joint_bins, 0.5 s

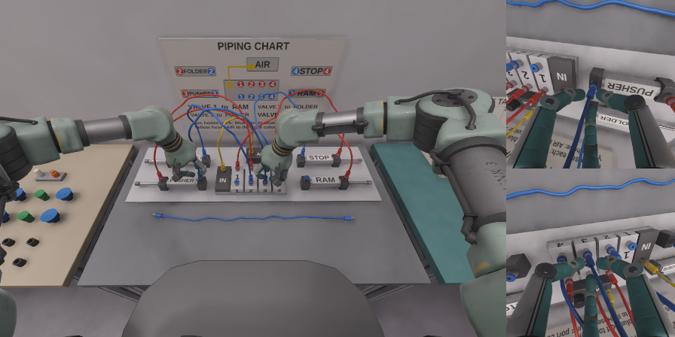R joints 89 22 -112 91 100 -63 34, 545 -46 109, 14 21 -97, 55 79 26, 22, tips 0 -18 146, 16 9 146, -18 11 146. L joints 83 41 -102 91 103 -68 16, 562 192 109, 15 -21 -97, -56 79 -26, 19, tips 0 18 147, 15 -9 147, -15 -9 147. Torso joints 460. Base. Head 0 50. Camera 104 1 671, 64 0 -77, 0 -100 0

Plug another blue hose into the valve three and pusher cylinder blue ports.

141 147 125 160 129 121 139 39 128 128 128 128 128 128 129 127 128 139 150 126 155 133 117 134 37 128 128 128 128 128 128 128 128 128 128 128 128 128 128 128
